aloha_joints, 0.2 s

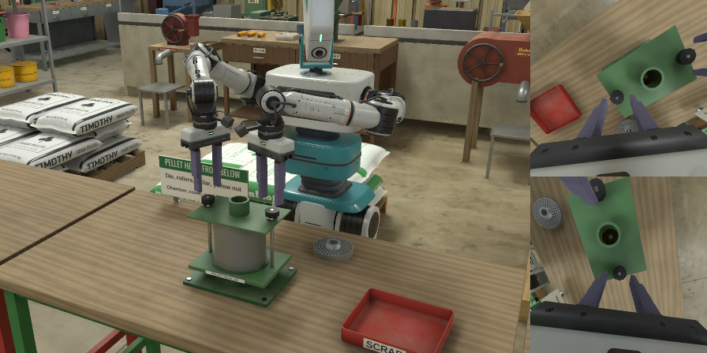R joints 120 8 -125 60 131 -83 149, 563 -87 270, 0 0 -100, 94 -33 0, 52. L joints 99 17 -82 66 94 -103 -150, 552 106 270, 0 0 -100, -33 -94 0, 52. Torso joints 383. Base. Camera 1768 793 879, -80 -47 -37, -50 87 -1
[1.734, 0.303, -1.438, 1.144, 1.643, -1.800, -2.622, 0.41, 2.101, 0.132, -2.180, 1.042, 2.286, -1.445, 2.607, 0.41, 0.383, 0.000, 0.000, 0.000]

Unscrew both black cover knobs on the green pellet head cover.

[1.706, 0.315, -1.443, 1.159, 1.627, -1.778, -2.623, 0.41, 2.072, 0.128, -2.183, 1.037, 2.272, -1.423, 2.608, 0.41, 0.383, 0.000, 0.000, 0.000]
